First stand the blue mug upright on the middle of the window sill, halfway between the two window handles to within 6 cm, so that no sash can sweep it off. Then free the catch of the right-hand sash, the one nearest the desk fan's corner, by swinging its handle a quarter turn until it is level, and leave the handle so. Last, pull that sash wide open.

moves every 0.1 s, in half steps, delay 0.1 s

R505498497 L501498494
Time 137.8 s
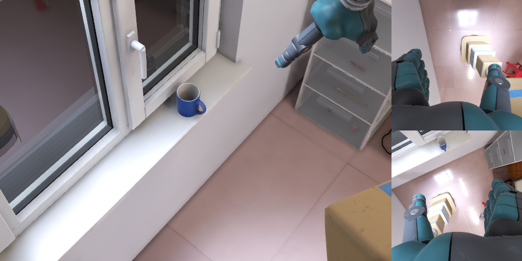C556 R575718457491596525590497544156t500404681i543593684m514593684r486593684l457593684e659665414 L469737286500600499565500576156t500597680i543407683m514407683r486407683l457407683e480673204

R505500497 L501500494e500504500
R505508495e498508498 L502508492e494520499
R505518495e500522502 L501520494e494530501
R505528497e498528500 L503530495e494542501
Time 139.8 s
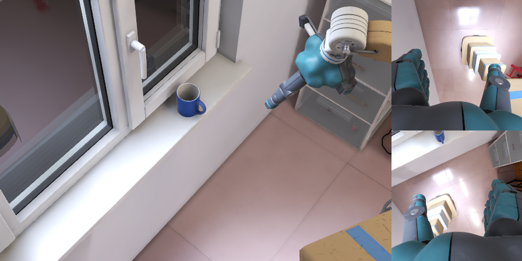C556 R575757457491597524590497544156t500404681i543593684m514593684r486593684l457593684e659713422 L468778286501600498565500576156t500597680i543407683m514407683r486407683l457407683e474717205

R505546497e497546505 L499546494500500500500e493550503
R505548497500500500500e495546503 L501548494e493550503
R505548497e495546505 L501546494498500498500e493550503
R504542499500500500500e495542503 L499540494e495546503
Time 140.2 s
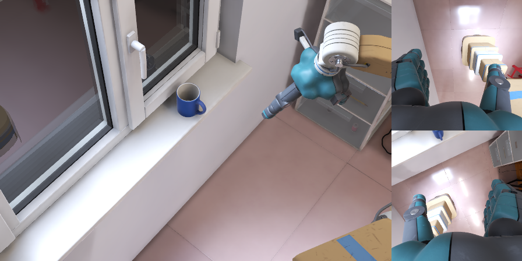C556 R574768457492597524590497544156t500404681i543593684m514593684r486593684l457593684e658723423 L468788286502600498565501576156t500597680i543407683m514407683r486407683l457407683e473728206

R504532499e496534499 L499530496e497538504
R507520497500500500500e498522500 L501520496e498526502
R507510495 Le496514501
hold
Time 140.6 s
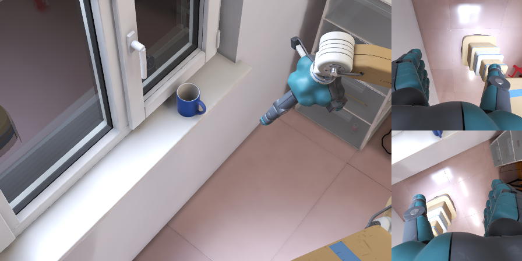C556 R574774457492597524590496544156t500404681i543593684m514593684r486593684l457593684e657731423 L468794287502600497565501576156t500597680i543407683m514407683r486407683l457407683e473735206

R507500497 L502500492
hold
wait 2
R504500499
R501500504499504504500
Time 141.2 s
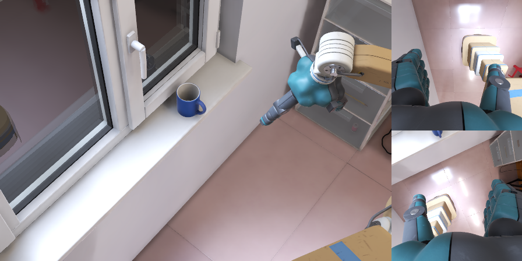C556 R574774457492597524590496544156t500404681i543593684m514593684r486593684l457593684e657732423 L468794287502600497565501576156t500597680i543407683m514407683r486407683l457407683e473735206

R497498514500512508500e498512508
R492496527501520515500e496526518
R486498538502528519500e494536521
R482500547501534525500e490544527
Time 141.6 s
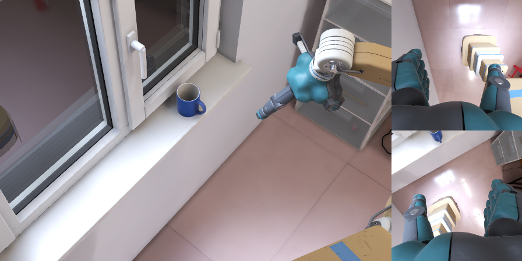C556 R573774460489596524592500538156t500404681i543593684m514593684r486593684l457593684e657734425 L468794286502600497565501576156t500597680i543407683m514407683r486407683l457407683e473735206

R478500557500542529500
R474502566497548532500
R471504572495554536500
R470512577492558537500
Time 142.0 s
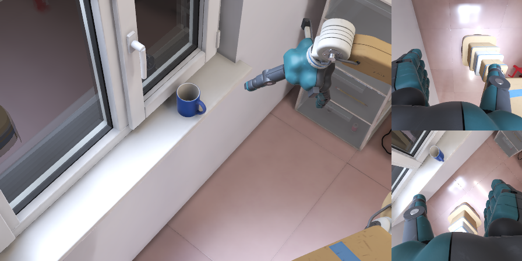C556 R567774474477593529597522506156t500404681i543593684m514593684r486593684l457593684e654744430 L468794287502600497565501576156t500597680i543407683m514407683r486407683l457407683e473735206

R467518581488564538500
R465528583486568540500
R461538582481570541500
R459546577479570541500
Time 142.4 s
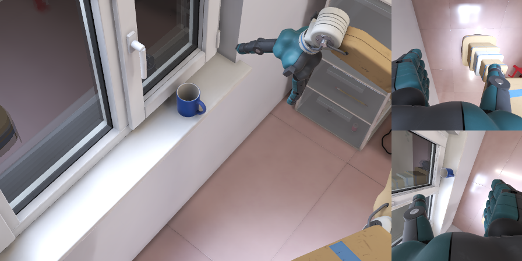C556 R559779493465588533579546459156t500404681i543593684m514593684r486593684l457593684e647761438 L468794287502600497565501576156t500597680i543407683m514407683r486407683l457407683e473735206

R458556573476572538500
R454566564474572536500
R450574555473570533500
R448580544472566529500
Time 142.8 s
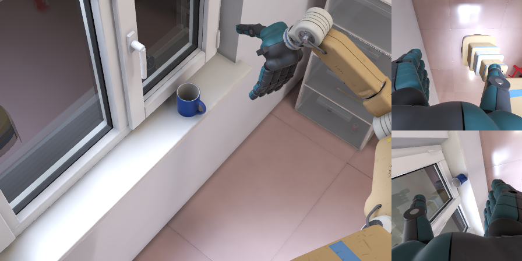C556 R550791510459584536530550419156t500404681i543593684m514593684r486593684l457593684e634778442 L468794287502600497565501576156t500597680i543407683m514407683r486407683l457407683e473735206

R444584533472564527500
R442586523473560523500
R443584511474556519500
R445580501474550515500
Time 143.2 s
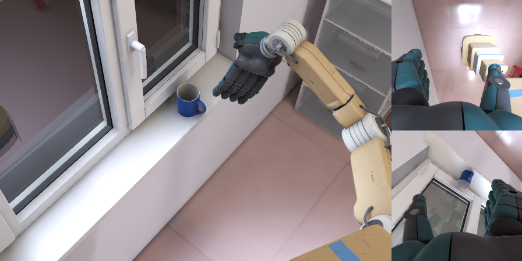C556 R539808518459584536484533407156t500404681i543593684m514593684r486593684l457593684e618792443 L468794287502600497565501576156t500597680i543407683m514407683r486407683l457407683e473734206

R446574493477546512500
R451566490482540509500
R456556485484532507500
R464546484487526505500
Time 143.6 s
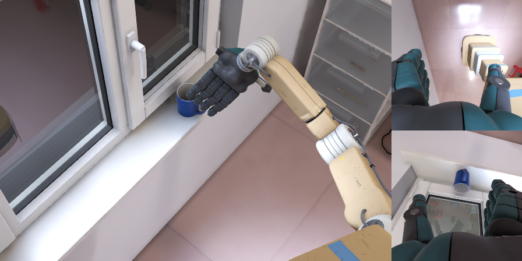C556 R527826519463586534448511415156t500404681i543593684m514593684r486593684l457593684e603801440 L468794287502600497565501576156t500597680i543407683m514407683r486407683l457407683e473734206

R473536484491522504500
R480526488493516503500
R489514492496508501500
R497502495
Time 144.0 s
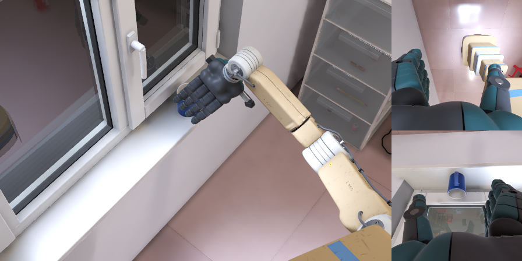C556 R520837516466588533432501427156t500404681i543593684m514593684r486593684l457593684e596806437 L468795287502600497565501576156t500597680i543407683m514407683r486407683l457407683e473734206

hold
hold
hold
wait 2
R503492496
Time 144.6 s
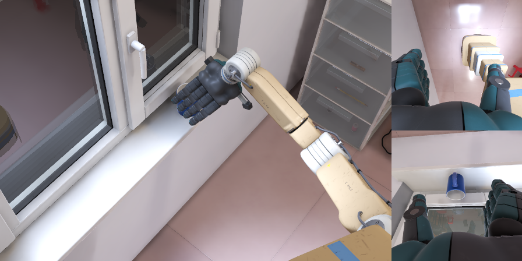C556 R519838516467589532431500428156t500404681i543593684m514593684r486593684l457593684e595806437 L468795287502600497565501576156t500597680i543407683m514407683r486407683l457407683e473734206

Le492512500
hold
R502498498
hold
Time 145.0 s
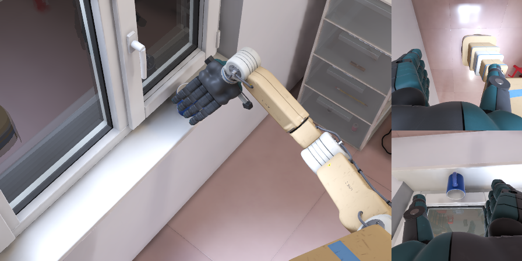C556 R519837515467588532431500428156t500404681i543593684m514593684r486593684l457593684e596806437 L468795287502600497565501576156t500597680i543407683m514407683r486407683l457407683e473735206

R500500500t500503500i500496500m500496500r500496500l500496500
R493510505500502500500t500509500i500491500m500491500r500491500l500491500
R485524513500506500500t500511500i500488500m500488500r500488500l500488500
R476540519500508500500t500511500i500489500m500489500r500489500l500489500
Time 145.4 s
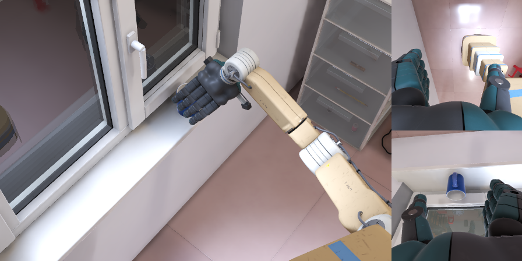C556 R518839516467589532430500428156t500407681i543589684m514589684r486589684l457589684e594806437 L468795287502600497565501576156t500597680i543407683m514407683r486407683l457407683e473735206

R472552525502508500500t500510499i500489500m500489500r500489500l500489500
R473556523502506500500t500510499i500489500m500489500r500489500l500489500
R477554522502504500500t500510499i500489499m500489499r500489499l500489499
R482546519t500510499i500489499m500489499r500489499l500489499 L504498491
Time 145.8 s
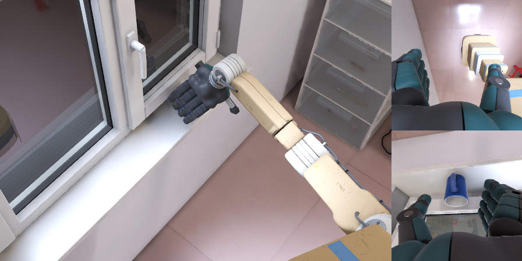C556 R512852522469589534426500432127t500421681i543574684m514574684r486574684l457574684e585805435 L467795287502600497565501576156t500597680i543407683m514407683r486407683l457407683e473735206

R487538516t500511500i500489500m500489500r500489500l500489500
R490530510t500511500i500488500m500488500r500488500l500488500
R493524507t500512500i500487500m500487500r500487500l500487500
R494520507t500511500i500488500m500488500r500488500l500488500
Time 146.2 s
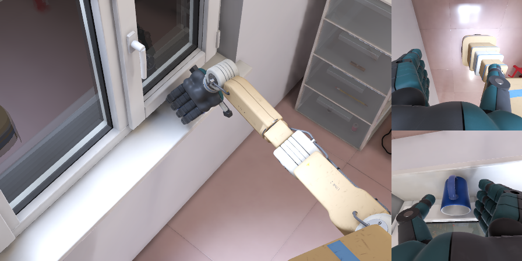C556 R508861526469589534426500433103t500431681i543560684m514560684r486560684l457560684e576800434 L468795287502600497565501576156t500597680i543407683m514407683r486407683l457407683e473735206

R497514505t500511500i500488500m500488500r500488500l500488500
Rt500511500i500488500m500488500r500488500l500488500
R503496495t500511500i500489500m500489500r500489500l500489500
Rt500511500i500495500m500495500r500499500l500495500
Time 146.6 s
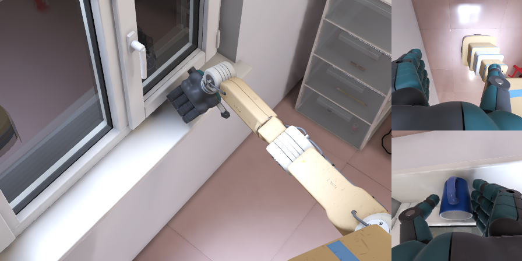C556 R507864528469588535426500433078t500443681i543546684m514546684r486546684l457546684e571795434 L467795287502600497565501576156t500597680i543407683m514407683r486407683l457407683e473735206

Rt500501500i500499500m500499500r500499500l500499500
Rt500509499i500497499m500497499r500497499l500497499
Rt500518498i500492499m500492499r500492499l500492499
Rt500524496i500490498m500490498r500489498l500490498
hold
Rt500525496i500488498m500489498r500488498l500489498
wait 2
R505476487
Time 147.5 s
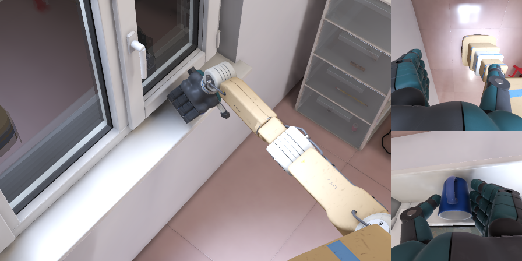C556 R507864528469588535426500433070t500447680i543543683m514543683r486543683l457543683e571795434 L468795287502600497565501576156t500597680i543407683m514407683r486407683l457407683e473735206

R504460480
R506450479
R506454481
R502470488
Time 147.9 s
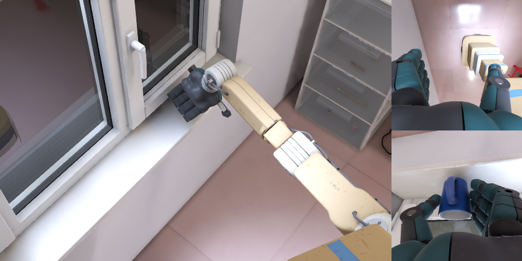C556 R507858525469588535426501433070t500447680i543543683m514543683r486543683l457543683e577801434 L468795287502600497565501576156t500597680i543407683m514407683r486407683l457407683e473735206

hold
R502492498
hold
R501492494
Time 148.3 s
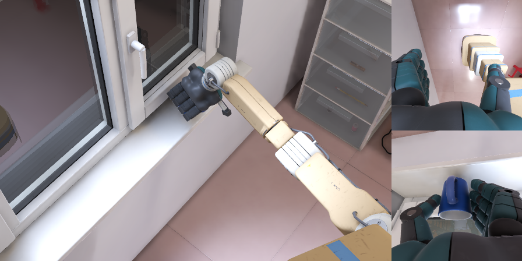C556 R507855524469588535426500433070t500447680i543543683m514543683r486543683l457543683e578802434 L467795287502600497565501576156t500597680i543407683m514407683r486407683l457407683e473735206

R491492482500496502500
R480492467500492502500
R464492448500486500500
R451494431500480500500
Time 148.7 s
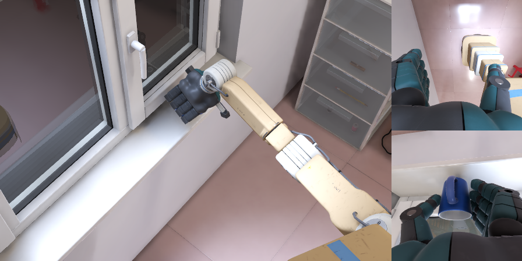C556 R504855520467588533429500430070t500447680i543543683m514543683r486543683l457543683e578804433 L468795287502600497565501576156t500597680i543407683m514407683r486407683l457407683e473735206

R441490420500476500500
R439490418500476500500
R438490416500474500500
R438492416500474500500
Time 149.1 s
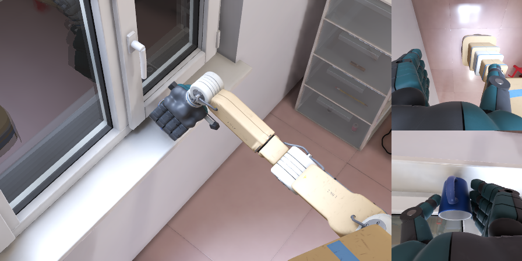C556 R490854503462588527442500418070t500447680i543543683m514543683r486543683l457543683e576810428 L468795287502600497565501576156t500597680i543407683m514407683r486407683l457407683e473735206

R437492418498476502500
R437494418498476502500
R435494419500476500500
R435496419500478500500
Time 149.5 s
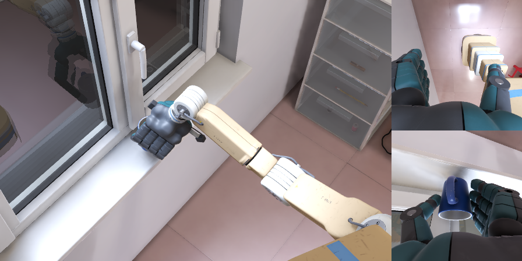C556 R476854485458588520458500409070t500447680i543543683m514543683r486543683l457543683e569814422 L467795287502600497565501576156t500597680i543407683m514407683r486407683l457407683e473735206

R435494421498478502500
R437498422498478502500
R435498421500478502500
R434500423500480502500
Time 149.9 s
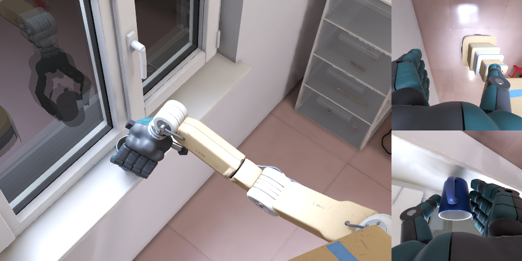C556 R461854467455588512474500403070t500447680i543543683m514543683r486543683l457543683e559814415 L467795287502600497565501576156t500597680i543407683m514407683r486407683l457407683e473735206

R432500423500480500500
R434498423500480500500
R436502423500480502500
R443508431500482502500
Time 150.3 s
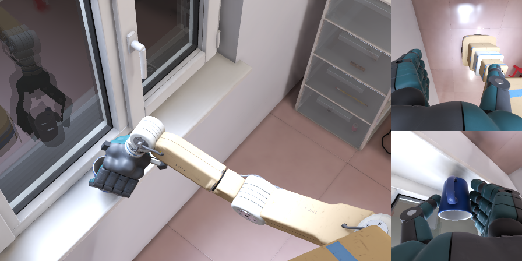C556 R445855451454589505489500401070t500447680i543543683m514543683r486543683l457543683e549811407 L467795287502600497565501576156t500597680i543407683m514407683r486407683l457407683e473735206

R459520451500486502500
R477530473500492502500
R494532491
R502522498
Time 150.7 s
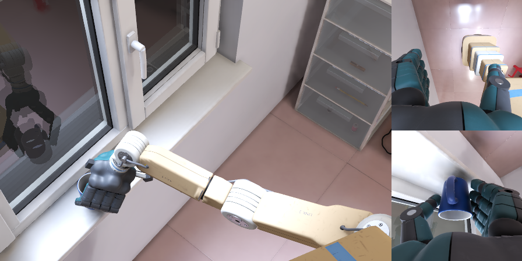C556 R436862441453588501498500400070t500447680i543543683m514543683r486543683l457543683e541806402 L467795286502600497565501576156t500597680i543407683m514407683r486407683l457407683e473734206

R506508501
R506498499
R506496499500500500500
hold
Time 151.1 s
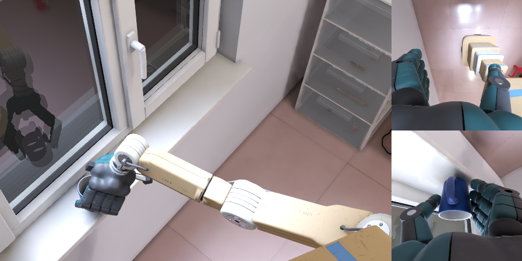C556 R436864441453588501498500400070t500447680i543543683m514543683r486543683l457543683e541806402 L467795287502600497565501576156t500597680i543407683m514407683r486407683l457407683e473734206

hold
Rt500518498i500492499m500492499r500491499l500492499
R506494499t500506500i500497500m500497500r500497500l500497500
Rt500499500i500501500m500501500r500501500l500501500
Rt500499500i500501500m500501500r500501500l500501500
Rt500498500i500502500m500502500r500502500l500502500
Rt500498500i500502500m500502500r500502500l500502500
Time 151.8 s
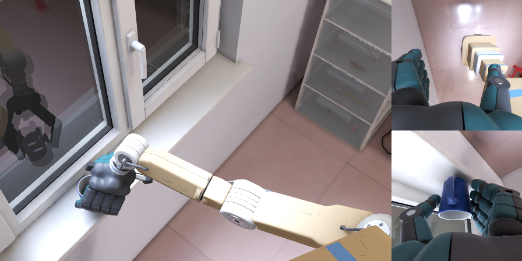C556 R436864441453588501498500400073t500445680i543545683m514545683r486545683l457545683e541806402 L467795287502600497565501576156t500597680i543407683m514407683r486407683l457407683e473734206

Rt500495500i500507500m500507500r500508500l500507500
Rt500488500i500513500m500513500r500516500l500513500
Rt500487500i500515500m500515500r500518500l500515500
Rt500492500r500512500
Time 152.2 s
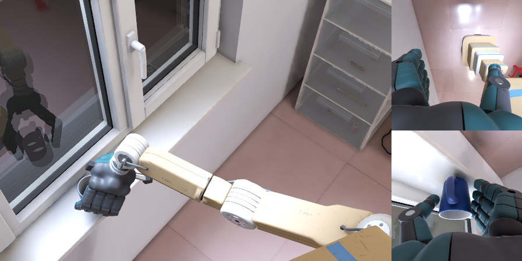C556 R436864442453588501498500400088t500439680i543554684m514554684r486554684l457554684e541806402 L467795287502600497565501576156t500597680i543407683m514407683r486407683l457407683e473734206

Rt500497500r500506500
hold
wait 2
R507496497
hold
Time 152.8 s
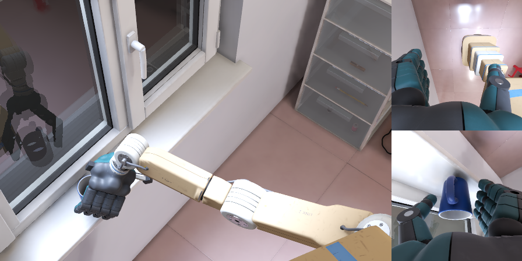C556 R436864442453588501498500400101t500434680i543562684m514562684r486562684l457562684e541806402 L467795287502600497565501576156t500597680i543407683m514407683r486407683l457407683e473734206

R507496497
hold
hold
hold
R504490499 L503492495e490514500
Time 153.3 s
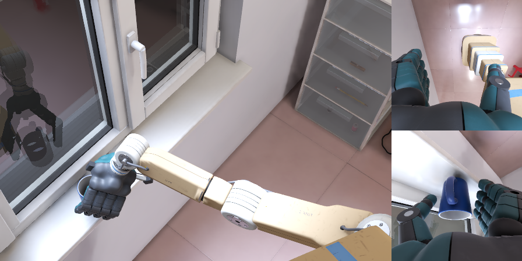C556 R436864441453588501498500400101t500434680i543562684m514562684r486562684l457562684e541806402 L467795287502600497565501576156t500597680i543407683m514407683r486407683l457407683e473734206

R504478499e492470500 L503482495e479522502
R504464499e492454500 L504468493e470526506
R506452499e492444500 L506454493e465524509
R507448497e492440500 L506450493e467518514
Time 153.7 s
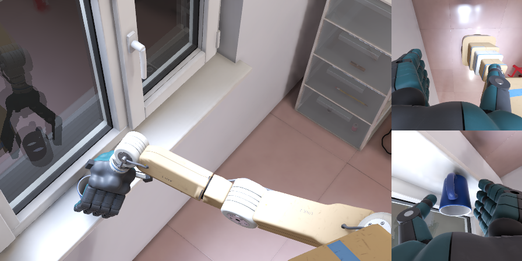C556 R436861441453588501498500400101t500434680i543562684m514562684r486562684l457562684e541803402 L467792287502600497565500576156t500597680i543407683m514407683r486407683l457407683e470736207

R507450497e492440500 L504454493e470514514
R505456497e490440500 L503458495e475510513
R504462499e490442500 L503462495e479504512
R504464499e490444498 L503466495e481500510
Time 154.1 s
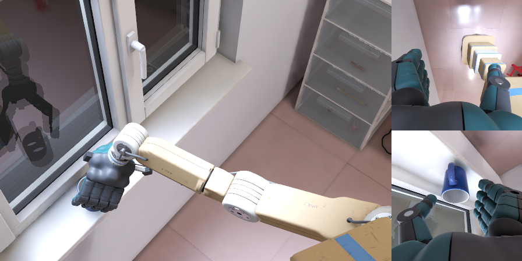C556 R436850441453588501498500400101t500434680i543562684m514562684r486562684l457562684e541793402 L467781286502600498565500576156t500597680i543407683m514407683r486407683l457407683e466736208

R507462497e492444498 L505464497e483500511
R507456497e492440498 L505460497e481496512
R507454497e490436500 L503454495e483492513
R505456497e490436500 L503456495e485490511
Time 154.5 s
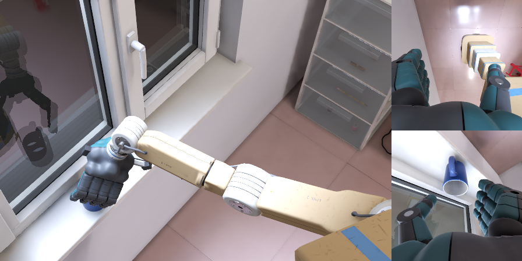C556 R436843441453588501498500400101t500434680i543562684m514562684r486562684l457562684e541784401 L467773286503600497565500576156t500597680i543407683m514407683r486407683l457407683e464731210

R505464497e488438500 L503464496e488492510
R507476497e488442498 L505478497e491494506
Re490462500
hold
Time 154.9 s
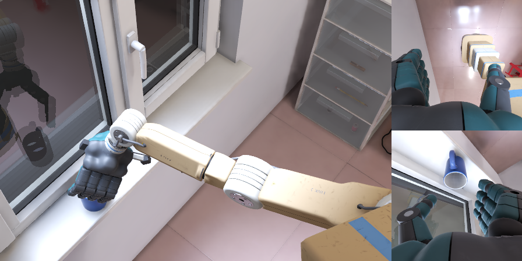C556 R436836441453588501498500400101t500434680i543562684m514562684r486562684l457562684e541774401 L467766286503600497564500576156t500597680i543407683m514407683r486407683l457407683e463726210

L503496496
hold
hold
R520486504501502506500
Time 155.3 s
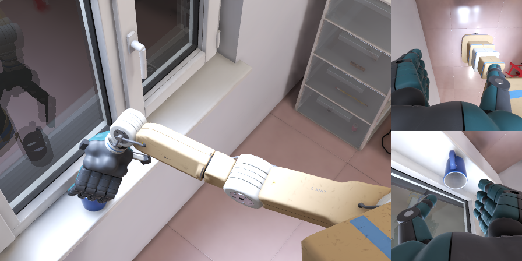C556 R436836441453588501498500400101t500434680i543562684m514562684r486562684l457562684e541774401 L467767286503600497565500576156t500597680i543407683m514407683r486407683l457407683e463725210

R535478509503502513500
R552476517504504519500
R559470520503506525500
R568466524503506527500
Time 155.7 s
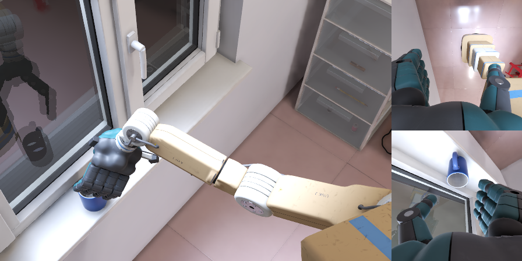C556 R440833443448585503497501400101t500434680i543562684m514562684r486562684l457562684e550787401 L467766286503600497565500576156t500597680i543407683m514407683r486407683l457407683e463725210

R576462528504506531500
R581458533505508536500
R582456537505508536500
R580454539505508536500
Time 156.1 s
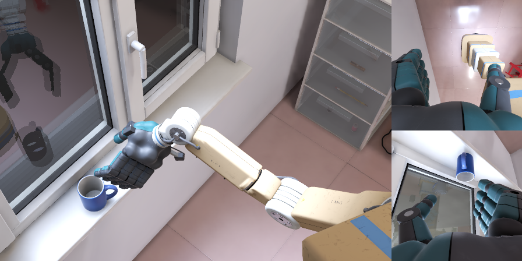C556 R457824449429569510490504401101t500434680i543562684m514562684r486562684l457562684e572804401 L467766286503600497565500576156t500597680i543407683m514407683r486407683l457407683e463725210

R577454544506508538500
R573454550506508538500
R570452555506508538500
R565450560506508538500
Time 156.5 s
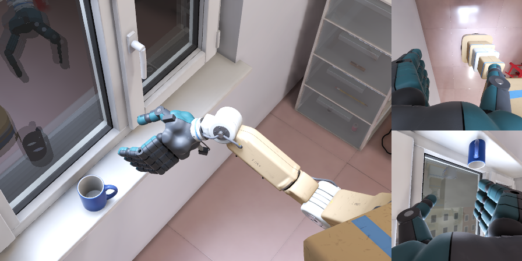C556 R473814458414548517483505402101t500434680i543562684m514562684r486562684l457562684e595811404 L468766286503600498565500576156t500597680i543407683m514407683r486407683l457407683e463725210

R560450565506508538500
R557450569506508538500
R554448574506508538500
R550450576507508536500
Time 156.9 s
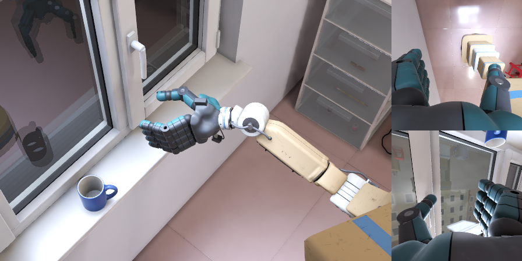C556 R485804472405522523477503403101t500434680i543562684m514562684r486562684l457562684e614809409 L467766286503600497565500576156t500597680i543407683m514407683r486407683l457407683e463726210

R544454572506510532500
R540460565506510528500
R531468549506508522500
R521476535503506515500
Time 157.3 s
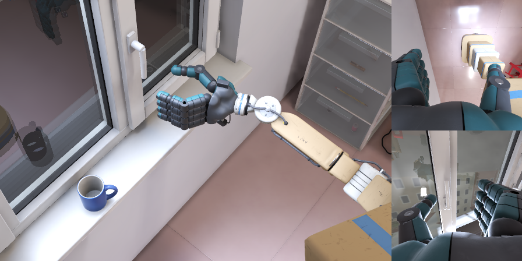C556 R494794487404499528472501404101t500434680i543562684m514562684r486562684l457562684e620805414 L468766287503600497565500576156t500597680i543407683m514407683r486407683l457407683e463726210

R511484517502504509500
hold
hold
hold
